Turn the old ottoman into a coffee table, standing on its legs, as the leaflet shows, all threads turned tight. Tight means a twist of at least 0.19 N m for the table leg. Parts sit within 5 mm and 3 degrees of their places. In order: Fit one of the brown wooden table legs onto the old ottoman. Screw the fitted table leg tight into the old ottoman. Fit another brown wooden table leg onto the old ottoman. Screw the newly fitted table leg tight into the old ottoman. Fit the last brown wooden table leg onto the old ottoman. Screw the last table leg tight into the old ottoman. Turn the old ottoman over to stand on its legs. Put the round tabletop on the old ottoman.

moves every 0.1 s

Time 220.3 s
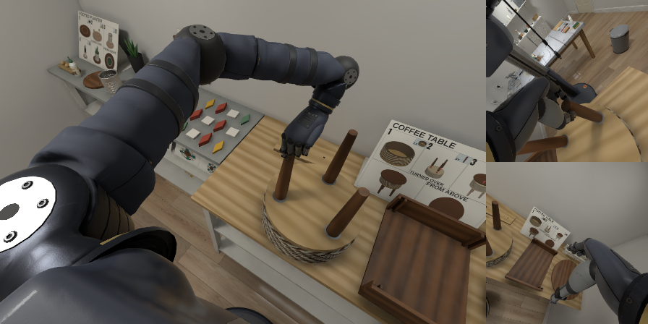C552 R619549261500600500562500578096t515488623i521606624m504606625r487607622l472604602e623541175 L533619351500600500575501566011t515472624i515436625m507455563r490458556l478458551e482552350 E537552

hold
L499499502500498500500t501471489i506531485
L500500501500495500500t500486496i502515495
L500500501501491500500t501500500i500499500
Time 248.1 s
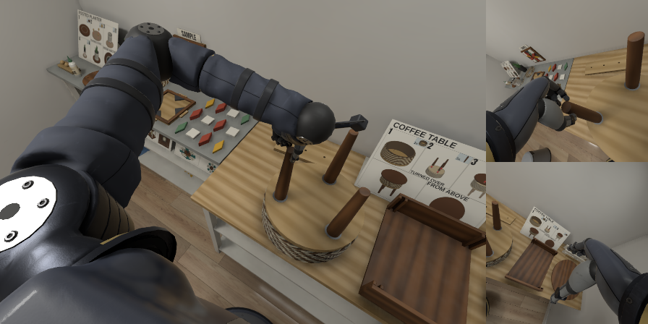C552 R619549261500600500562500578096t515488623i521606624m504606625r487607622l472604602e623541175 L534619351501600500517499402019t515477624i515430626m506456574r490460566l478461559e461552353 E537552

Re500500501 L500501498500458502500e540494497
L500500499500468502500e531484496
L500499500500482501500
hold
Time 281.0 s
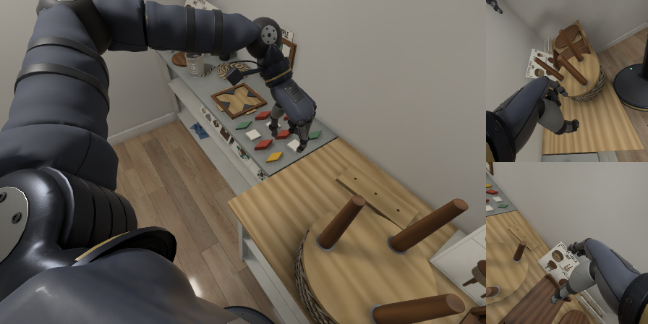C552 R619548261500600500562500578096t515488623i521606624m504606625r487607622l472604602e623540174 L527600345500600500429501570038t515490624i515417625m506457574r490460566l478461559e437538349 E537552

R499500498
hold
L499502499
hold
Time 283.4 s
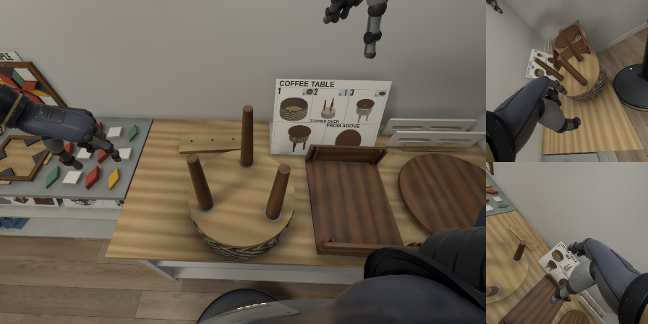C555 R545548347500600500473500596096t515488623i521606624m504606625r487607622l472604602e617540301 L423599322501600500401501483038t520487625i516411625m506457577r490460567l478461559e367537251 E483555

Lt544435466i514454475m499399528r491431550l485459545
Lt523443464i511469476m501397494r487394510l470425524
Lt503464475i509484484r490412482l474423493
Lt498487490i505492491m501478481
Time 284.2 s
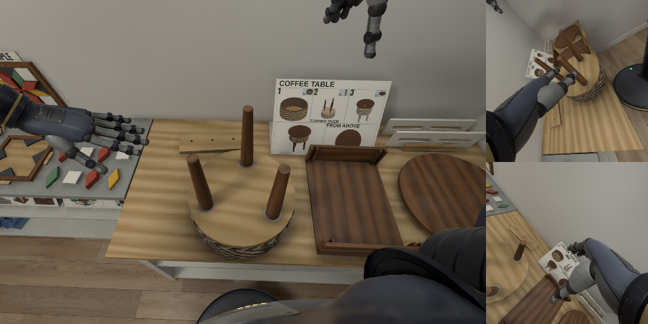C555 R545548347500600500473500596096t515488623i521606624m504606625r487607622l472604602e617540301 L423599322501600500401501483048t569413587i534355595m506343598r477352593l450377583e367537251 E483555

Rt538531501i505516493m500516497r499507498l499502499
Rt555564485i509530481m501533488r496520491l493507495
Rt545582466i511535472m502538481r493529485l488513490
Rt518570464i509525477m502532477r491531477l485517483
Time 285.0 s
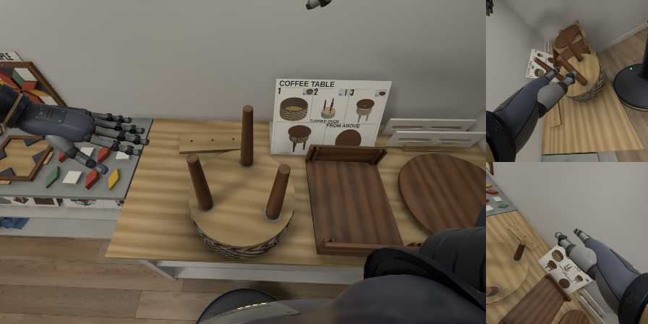C555 R545548347500600500473500596050t571587586i534645594m506657598r478644598l452621586e617540301 L423599322501600500401501483048t569412586i534355595m506343598r477352593l451376582e367537251 E483555

R499500499500500501500
R496500498499500503500r499503496
R491499496497501506500l500501499
R485498494496501509500
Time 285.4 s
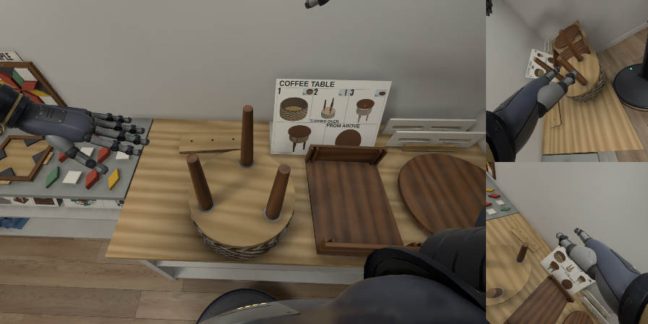C555 R543548346495600498473500596049t568588587i534646593m506657598r477646596l451624582e617541301 L423599322501600500401501483048t569412586i534355595m506343598r477352593l451376582e367537251 E483555

R480497492494501512500e499496500
R476496488492502515500
R472493485490503518500
R468491482487503521500
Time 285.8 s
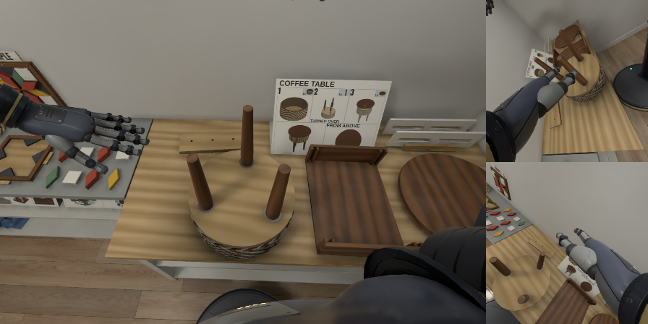C555 R531546341474596488475505597049t568588587i534646593m506657598r477647595l451624581e617540301 L423599322501600500401501483048t569412586i534355595m506343598r477352593l451376582e367537251 E483555

R466487479483504523500e499497501
R464483476479505525500e499495500
R464478474475507527500e498497501
R464472472471507527500e499499502
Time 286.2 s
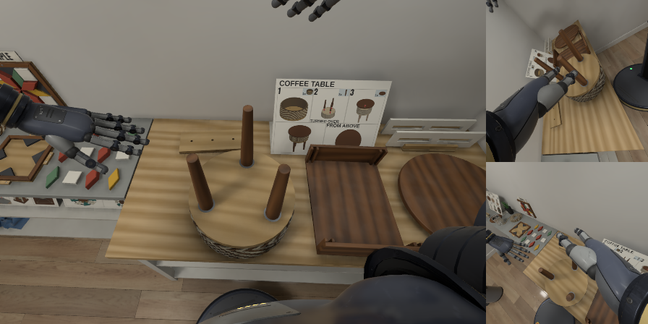C555 R515538331440573467478525594049t568588587i534646593m506657598r477647595l451624581e616538302 L423599322501600500401501483048t569412586i534355595m506343598r477352593l451376582e367537251 E483555

R466467471467507527500e498495501
R469462472462508527500e498496501
R473457474457508526500e499497501
R477453477452508525500e496497503
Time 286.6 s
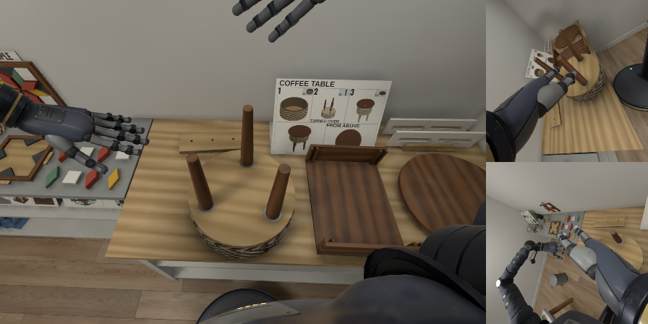C555 R500520318416519450470561573049t568588587i534646593m506657598r477647595l451624581e615536303 L423599322501600500401501483048t569412586i534355595m506343598r477352593l451376582e367537251 E483555

R482450483448507523500e497498503
R486450489445505521500e497496502
R490451495443504518500e497495502
R494454501440502516500e497496502
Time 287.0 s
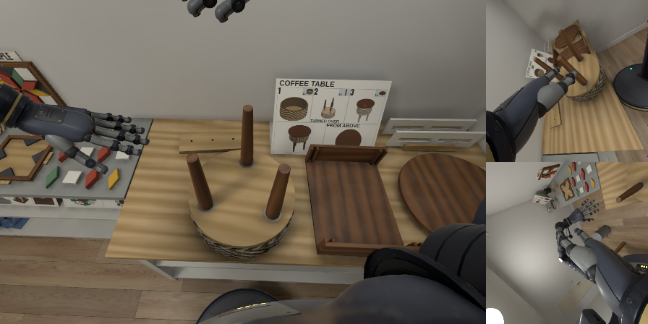C555 R493496314416456470450585515049t568588587i534646593m506657598r477647595l451624581e613534304 L423599322501600500401501483048t569412586i534355595m506343598r477352593l451376582e367537251 E483555

R497458508438500515500e497496502
R498464514438499514500
R499470518438497512500
R500477521438496511500
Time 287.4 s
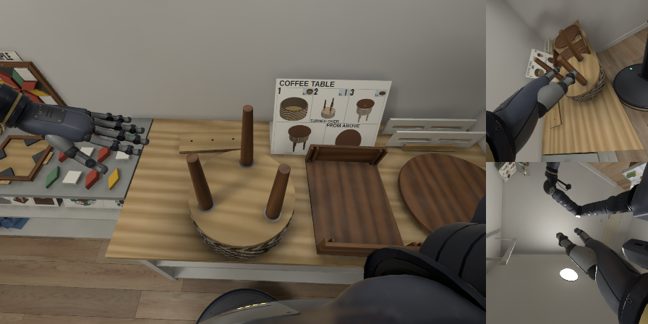C555 R492479321428434524434552446049t568588587i534646593m506657598r477647595l451624581e612533306 L423599322500600500401501483048t569412586i534355595m506343598r477352593l451376582e367537251 E483555

R500484523439495510500
R500490523440494510500
R500496522442494510500
R500500521446494510500
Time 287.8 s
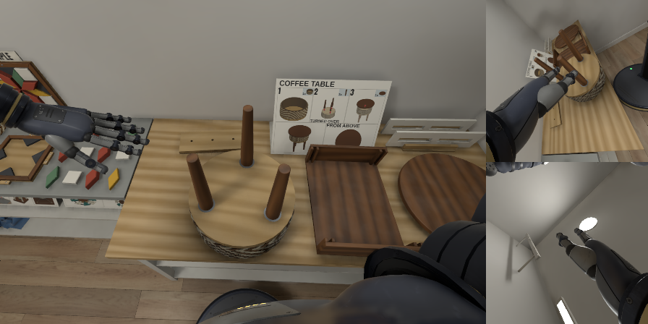C555 R493475331433460563436488424049t568588587i534646593m506657598r477647595l451624581e611530306 L423599322501600500401501483048t569412586i534355595m506343598r477352593l451376582e367537251 E483555

R499504520449494510500
R498507518452495510500
R498510516456496509500e497497502
R498511513460497508500
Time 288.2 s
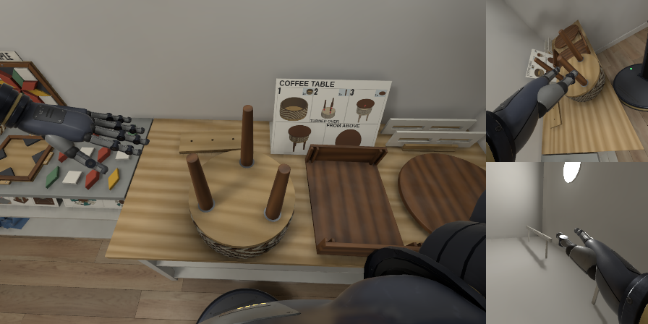C555 R492480341430506571450424457049t568588587i534646593m506657598r477647595l451624581e609529307 L423599322501600500401501483048t569412586i534355595m506343598r477352593l451376582e367537251 E483555

R499511510464497507500
R499511507468498506500
R499510506472499506500e500497499
R499509505477500505500
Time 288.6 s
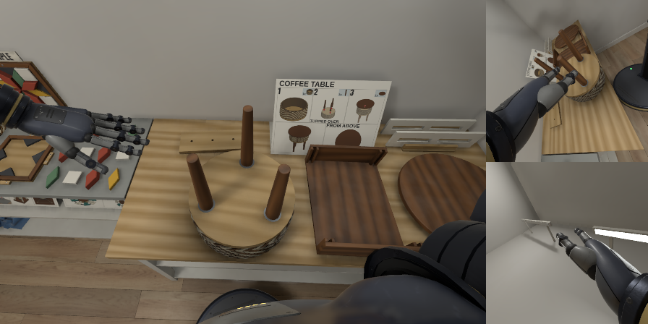C555 R491486344425531559461408498049t568588587i534646593m506657598r477647595l451624581e609528307 L423599322500600500401501483048t569412586i534355595m506343598r477352593l451376582e367537251 E483555

R499507504482500504500
R499505502487500502500
R499504501492500501500
R500502500497500501500
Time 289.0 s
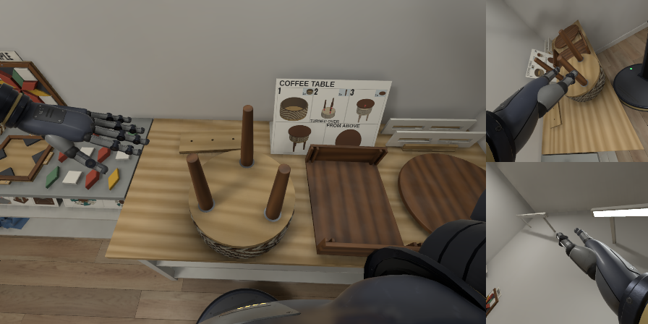C555 R491489345424539552465408517049t568588587i534646593m506657598r477647595l451624581e608527307 L423599322501600500401501483048t569412586i534355595m506343598r477352593l451376582e367537251 E483555

hold
R501500500500500500500
hold
R500499500
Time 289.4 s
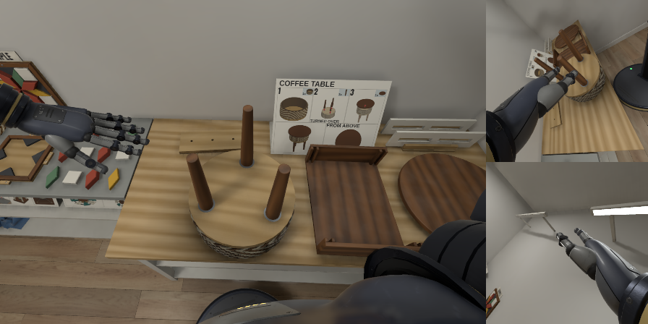C555 R491489345424539551465408518049t568588587i534646593m506657598r477647595l451624581e608528307 L423599322501600500401501483048t569412586i534355595m506343598r477352593l451376582e367537251 E483555

R500500501499500500500
R500503506496501501500
R502508515491503502500
R504514527484505503500
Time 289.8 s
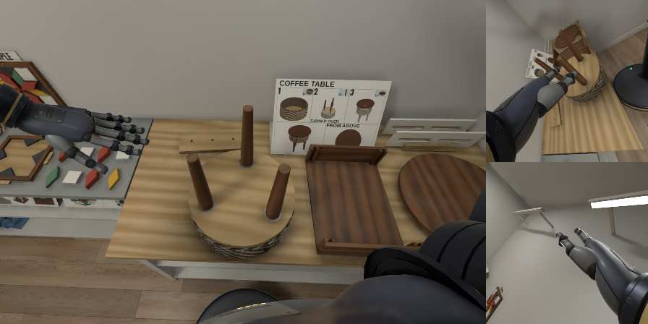C555 R491491348424541550467409525049t568588587i534646593m506657598r477647595l451624581e608528308 L423599322501600500401501483048t569412586i534355595m506343598r477352593l451376582e367537251 E483555

R507522537476506504500
R509532545470508506500e495513509
R511542551464511507500e493517512
R514555555458514508500e492520513
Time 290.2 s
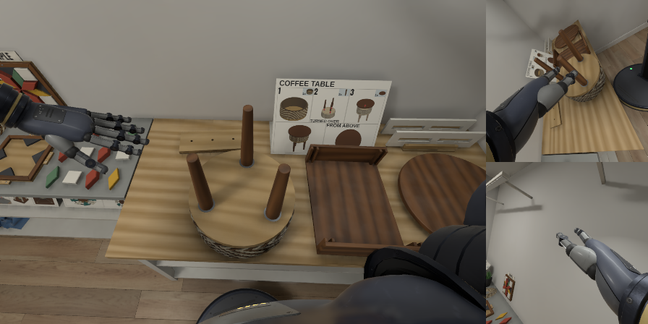C555 R496507369425555536484432571049t568588587i534646593m506657598r477647595l451624581e606533312 L423599322500600500401501483048t569412586i534355595m506343598r477352593l451376582e367537251 E483555

R517567554454516508500e491523513
R520579549451518508500e491525512
R523590541448520507500e491528511
R525598531446521507500e491532510
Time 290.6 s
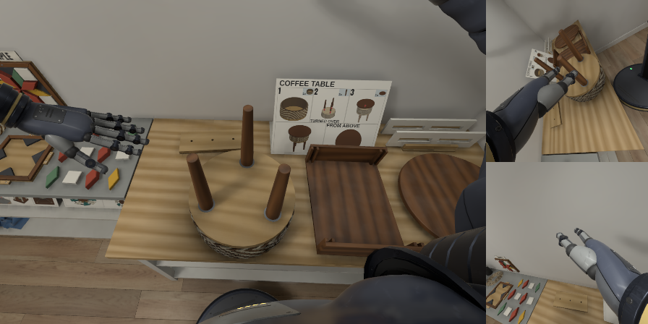C555 R505544388423563511514500599049t568588587i534646593m506657598r477647595l451624581e602544317 L423599322501600500401501483048t569412586i534355595m506343598r477352593l451376582e367537251 E483555

R527603518445523505500e491535507
R529604504445524503500e492536505
R529602490445524501500e493536502
R528596479447523499500e494533500
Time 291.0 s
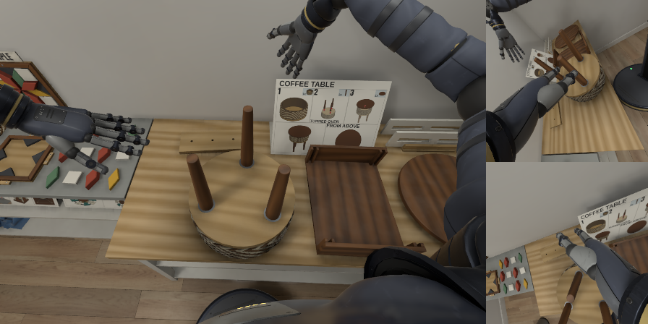C555 R518588386418556489541571557049t568588587i534646593m506657598r477647595l451624581e599560319 L423600322501600500401501483048t569412586i534355595m506343598r477352593l451376582e367537250 E483555

R528586470450521497500e495534497
R526576463453519496500e496533495
R525565460456517495500e497530493
R523553461460514495500e497527492
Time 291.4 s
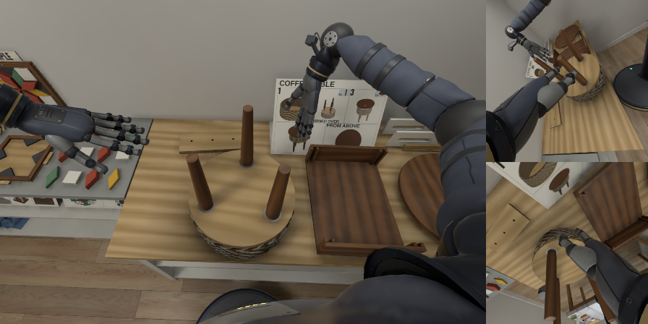C555 R528619370415547476551585486049t568588587i534646593m506657598r477647595l451624581e598574316 L423599322501600500401501483048t569412586i534355595m506343598r477352593l451376582e367537251 E483555

R520542463466511495500e497525492
R516533467472509495500
R513524473477507496500
R510517480483504497500
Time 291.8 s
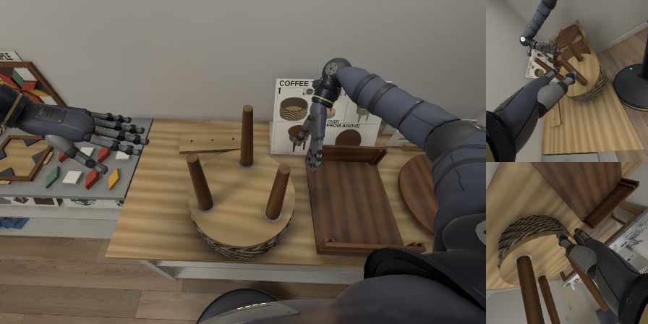C555 R535632356414540470550568447049t568588587i534646593m506657598r477647595l451624581e598583313 L423599322501600500401501483048t569412586i534355595m506343598r477352593l451376582e367537251 E483555

R507510487490502498500
R503504494495501499500e499506498
hold
R499500500
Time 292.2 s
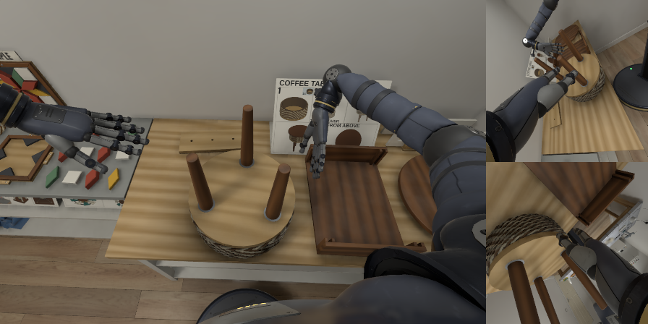C555 R536633354413539468550564442049t568588587i534646593m506657598r477647595l451624581e597585312 L423599322501600500401501483048t569412586i534355595m506343598r477352593l451376582e367537251 E483555

hold
hold
hold
L501500500499499500500
L502500500498498500500
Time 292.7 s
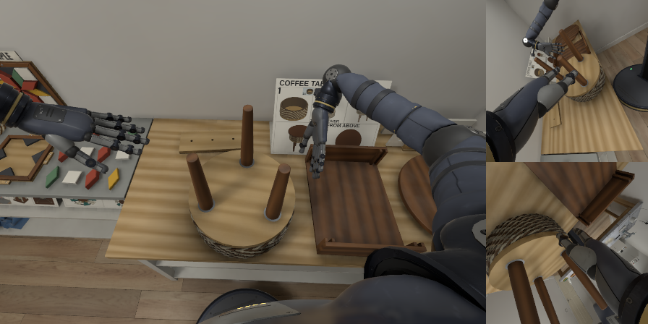C555 R536634354414539468550564442049t568588587i534646593m506657598r477647595l451624581e597585312 L424599322501600499402500483048t569412586i534355595m506343598r477352593l451376582e367537251 E483555

L503501500496497500500e500503502
L503501499494495500500
L504502499493494500500e501505505
L506502500492492500500e501507506
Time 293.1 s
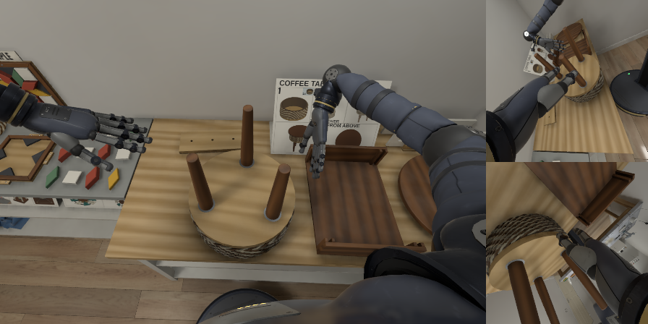C555 R536634354414539468550564442049t568588587i534646593m506657598r477647595l451624581e597585312 L425600321501600490403498475048t569412586i534355595m506343598r477352593l451376582e367538253 E483555

L508503499490491500500e502507508
L509502500489490500500e503508510
L510503500488488500500e503510510
L510503500487487501500e503510510
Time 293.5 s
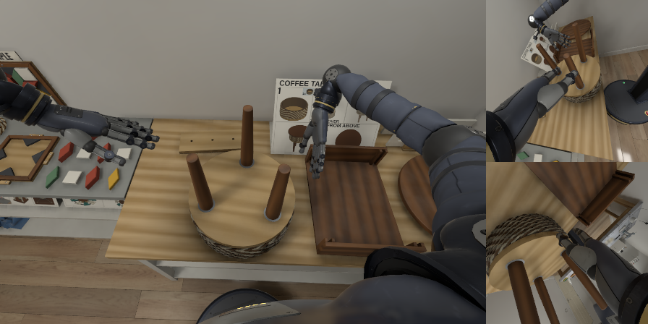C555 R536634354414539468550564442049t568588587i534646593m506657598r477647595l451624581e597585312 L429601320503596474409492460048t569412586i534355595m506343598r477352593l451376582e369542256 E483555

L511503500486486501500e504510511
L512503500485484501500e504510510
L514504501484482501500e505513512
L515504502483481501500e505516512
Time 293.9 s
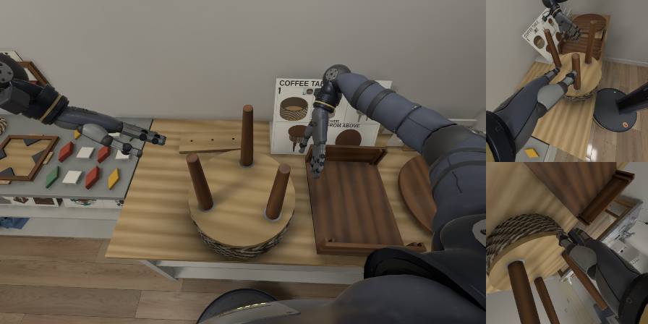C555 R536634354414539468550564442049t568588587i534646593m506657598r477647595l451624581e597585312 L434602320509589456419481445048t569412586i534355595m506343598r477352593l451376582e371547261 E483555

L516504502482480501500e506517513
Re500502500 L516504502481479502500e507518512
L516504503481478503500e507519511
L517504505480476503500e508520511
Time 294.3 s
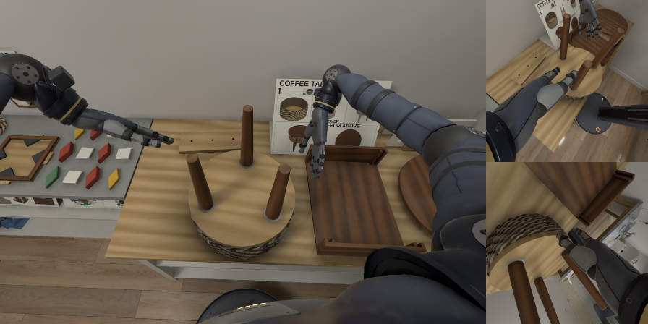C555 R536634354414539468550564442049t568588587i534646593m506657598r477647595l451624581e597585312 L443603320525573436444458429048t569412586i534355595m506343598r477352593l451376582e374555266 E483555

L518506505480475503500e509522511
L517506506480475503500e508522508
L516507506479474503500e509523508
L515507507478473503500e510524507
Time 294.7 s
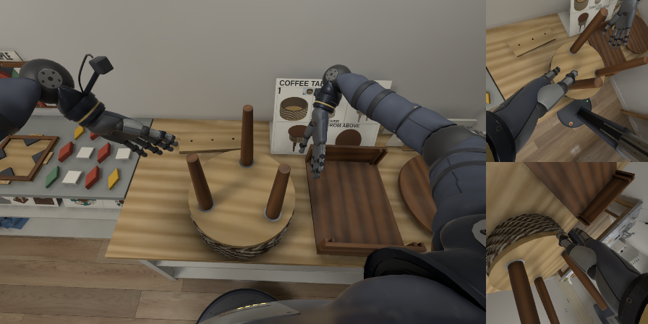C555 R536634354414539468550564442049t568588587i534646593m506657598r477647595l451624581e597585312 L451605323548554431474433430048t569412586i534355595m506343598r477352593l451376582e377564270 E483555

L514508508478473503500e510524505
L514509508478473504500e511524505
L513511508478472504500e512526504
L511511508478472504500e512526502
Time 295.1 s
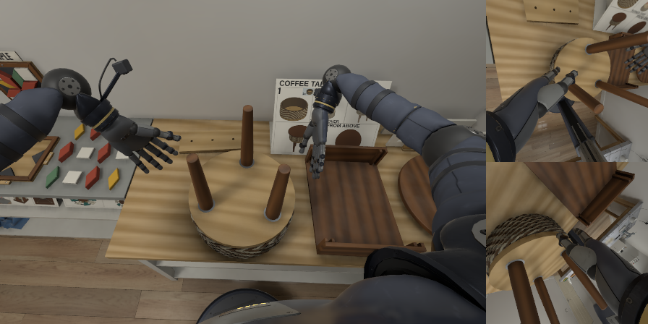C555 R536634354414539468550564442049t568588587i534646593m506657598r477647595l451624581e597585312 L457609326572536441504412452048t569412586i534355595m506343598r477352593l451376582e382575272 E483555

L509512508478472504500e512525501
L507513507477473505500e512524500
L506514506477474505500e512523499
L504515506478474504500e512523498
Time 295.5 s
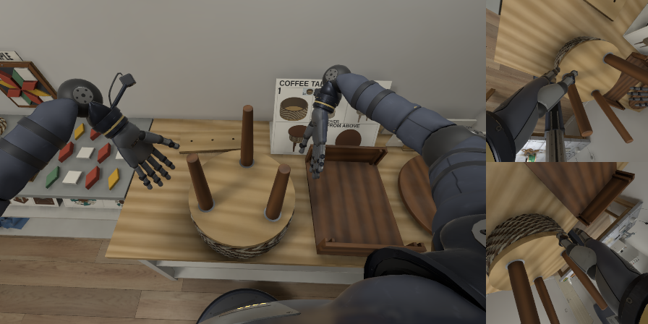C555 R536634354414539468550564442049t568588587i534646593m506657598r477647595l451624581e597585312 L461614330590526464524403489048t569412586i534355595m506343598r477352593l451376582e388585273 E483555

L502516505479475504500e512522497
L501516503479476504500e512521497
L501516502479477505500e512519496
L500516501480479504500e512518496
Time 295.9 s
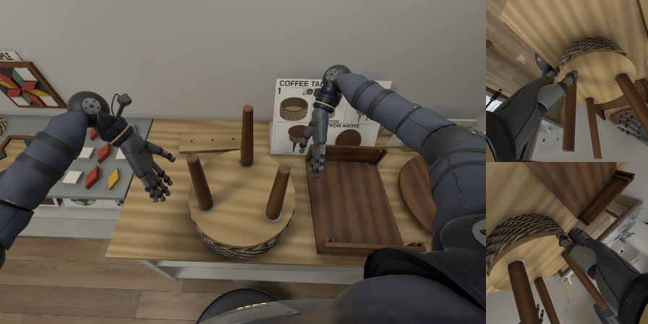C555 R536634354414539468550564442049t568588587i534646593m506657598r477647595l451624581e597585312 L462620333596525486528407524048t569412586i534355595m506343598r477352593l451376582e393595271 E483555

L499516500481481504500e511517496
L499516499482482504500e510515496
L498514499484483504500e509513495
L498513498486485504500e508512495
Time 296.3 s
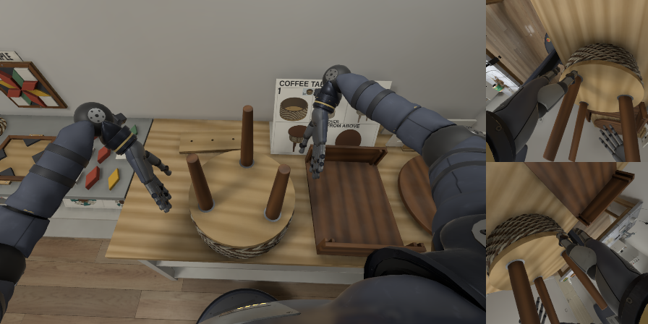C555 R536634354414539468550564442049t568588587i534646593m506657598r477647595l451624581e597585312 L461628333595531508521421557048t569412586i534355595m506343598r477352593l451376582e397601269 E483555

L498512497487488503500e507511496
L498510497488489502500e506509497
L498508498490491502500e506507497
L499507498493493502500e505506497
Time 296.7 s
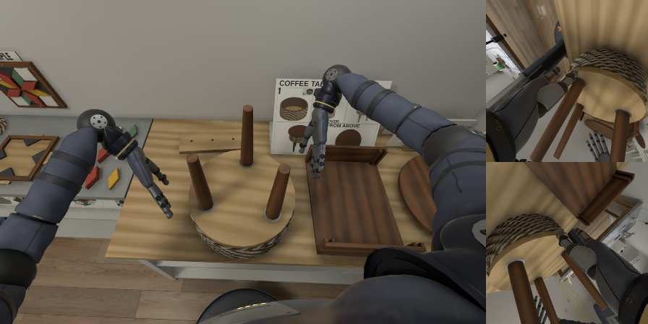C555 R536634354414539468550564442049t568588587i534646593m506657598r477647595l451624581e597585312 L460632333592537516514432572048t569412586i534355595m506343598r477352593l451376582e400605267 E483555

L499506498495495501500e503505498
L499503499497497501500e502503499
hold
hold
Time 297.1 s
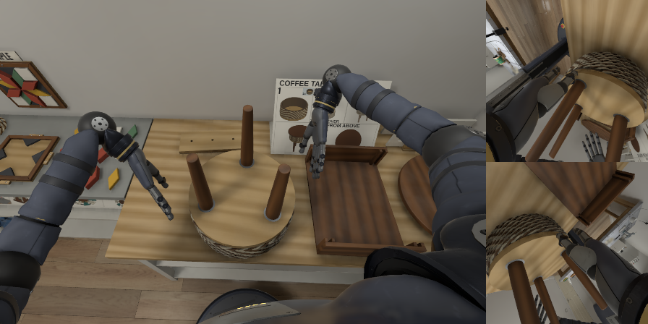C555 R536634354414539468550564442049t568588587i534646593m506657598r477647595l451624581e597585312 L460634332590539518512435575048t569412586i534355595m506343598r477352593l451376582e401606266 E483555

R500501500 L501502499
R499509498 L502509501
R497518496500501500500 L504518503499501500500
R494528496500502500500 L507528504499502500500
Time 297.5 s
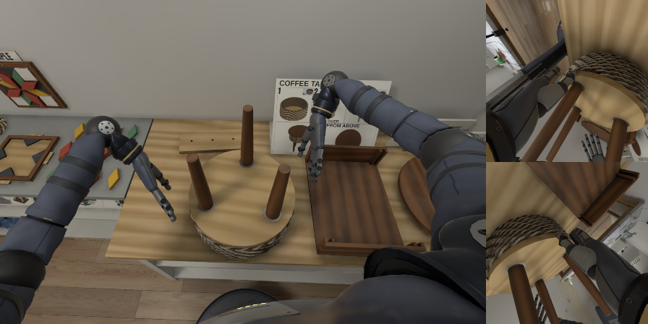C555 R535639353413539469550564442049t568588587i534646593m506657598r477647595l451624581e597586312 L461639333591539517513436576048t569412586i534355595m506343598r477352593l451376582e402607267 E483555

R492535496500502500500 L509534505500502500500
R490538495 L510538505
R489537496 L511537504
R487531496 L513531503
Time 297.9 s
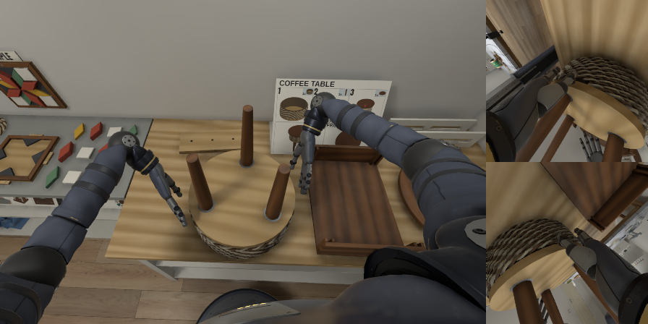C555 R530655351413538470549564441049t568588587i534646593m506657598r477647595l451624581e592593311 L466655335591538515514436575048t569412586i534355595m506343598r477352593l451376582e409610269 E483555

R487524496 L513524503
R488516496 L512515503
R490510497 L510509502
R494504498 L506504501
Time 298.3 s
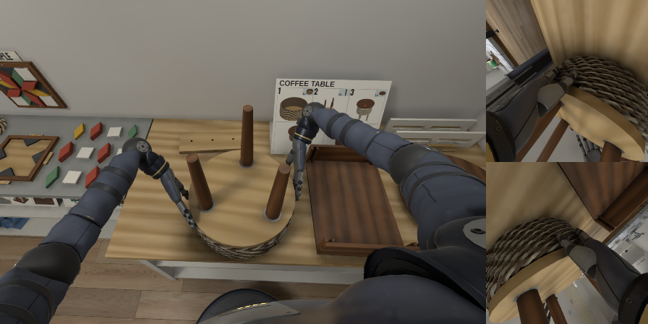C555 R526661350413539470549564441049t568588587i534646593m506657597r477648593l451624581e587597311 L470661336591539515515436576049t569412586i534354594m505343597r477351592l451376582e414611271 E483555

Rr500500499 L503501501i501499498
Lr501502502
R499500500 Li501499498
R498500500501501501500r500501498 Li501498497r501502503
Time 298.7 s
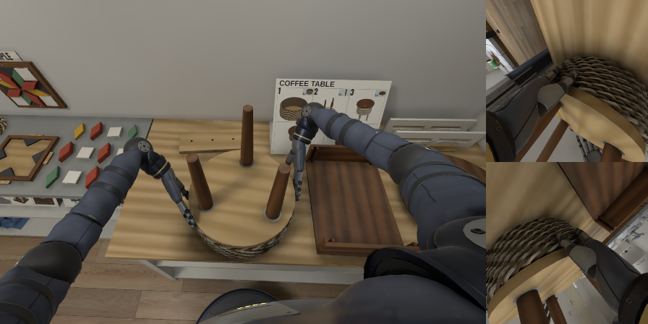C555 R526661350413539469550564441049t568588587i534646593m506657598r477648593l451624581e587597312 L470661336591540515515436576049t569412586i534354593m505342597r477351592l451376582e414611271 E483555

R494500499 L506499502
R490500498 L510499503
R487499497 L512499504i500500499m500502502r500504505
R485499496 L515499504t499501502i499501500r500505506
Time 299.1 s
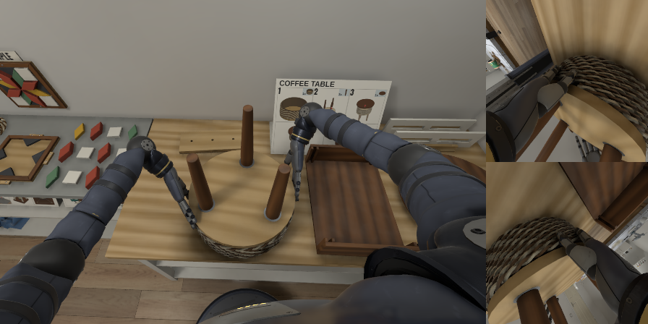C555 R524661350414541469551564442049t569589584i535647591m507659595r478650590l451624581e586597312 L472662336590541514517437576049t570411584i535352590m506341594r477349589l451376582e416611272 E483555

R483499496 L516499505i499502501m500504504r500506508
R482499495i499499502m499496505r499498502 L518498505i499502502m500504506r500507509
R481499495i499498503m498495506r499497503 L519498505i499503503m500505507r500508511
R480499495t499497505i499497504m498495507 L520498506t499503505i498503503r500509512
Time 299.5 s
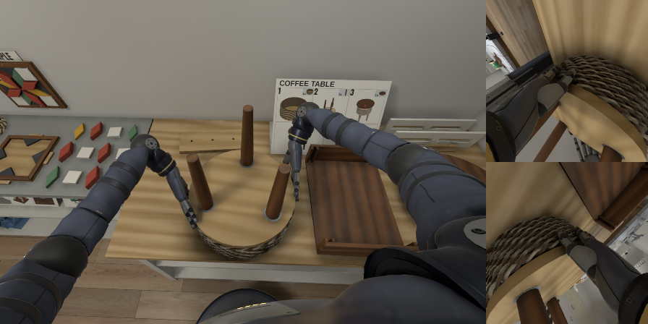C555 R523662349415543469553563443049t570590582i535648590m507660593r478652587l451624581e586597312 L473662337589544513519438576049t570410582i535352589m506340593r478348587l451376582e417610274 E483555

R479499495i498497505m497494507r498496504 L521498506t499504506i498503502m500506509r500510513
R478499495i498496506m497494508r497496505 L522497506t498505508m500507509r500511515
R477499495t498495507m497493509 L523497506t497506509m499508511r499513516
R477499494t498494508i498495507m497493510r497495506 L523497506i498502502m499509512r499514517
